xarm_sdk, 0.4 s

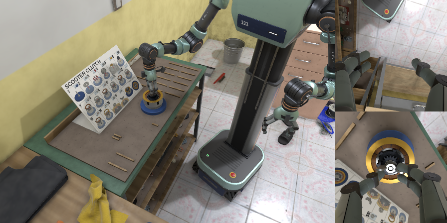R 480 -339 133, 1 1 -100, 33 94 1, 23, tips 0 -21 146, 12 19 147, -12 19 147. L 289 277 159, 0 0 -100, -51 86 -1, 78, tips 0 48 145, 12 -47 147, -12 -47 147. Base. Camera 1072 423 940, -48 -51 -71, -72 69 -1
right.set_servo_cartesian([480.4, -339.5, 133.5, 179.2, 0.1, 160.4])
right.set_gripper_position(154)
right.move_thumb(0.0, -20.6, 145.7)
right.move_index(11.5, 19.3, 146.6)
right.move_middle(-11.5, 19.3, 146.7)
left.set_servo_cartesian([289.0, 277.1, 158.9, -179.7, 0.0, -149.4])
left.set_gripper_position(525)
left.move_thumb(0.0, 48.0, 145.3)
left.move_index(11.5, -47.0, 146.7)
left.move_middle(-11.5, -47.0, 146.7)
base.move(0.0, 0.0, 0.0)

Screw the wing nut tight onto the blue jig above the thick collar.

right.set_servo_cartesian([477.7, -342.8, 133.0, 179.4, 0.0, 122.6])
right.set_gripper_position(151)
right.move_thumb(0.0, -21.0, 145.0)
right.move_index(11.5, 19.1, 146.1)
right.move_middle(-11.5, 19.5, 147.0)
left.set_servo_cartesian([288.8, 277.4, 158.9, -179.7, 0.0, -149.4])
left.set_gripper_position(529)
left.move_thumb(0.0, 47.8, 145.3)
left.move_index(11.5, -47.6, 146.7)
left.move_middle(-11.5, -47.8, 146.7)
base.move(-0.1, 0.0, 0.0)
